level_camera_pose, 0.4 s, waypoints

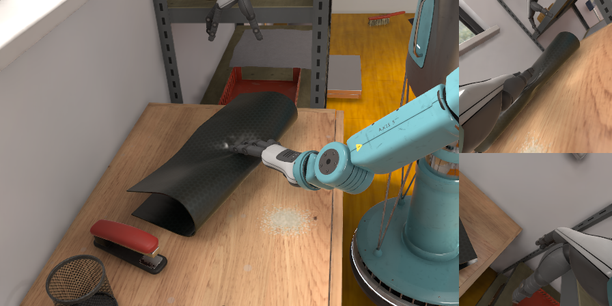R -22 449 1074, 0 100 0, -98 0 20, 96, tips 15 -12 123, 21 106 124, 4 106 125. L 33 596 684, -25 93 27, 64 37 -68, 27, tips 56 -104 74, 26 -142 98, 5 -151 105. Camera 1411, -5 60 80, 100 8 0
R495612519500600500402500520096t500500500i500500500m500500500 L508649421475593527564537432027t500500500i500500500m500500500

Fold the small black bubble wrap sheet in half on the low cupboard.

L513636420470594518581535452029i500498499m499497497
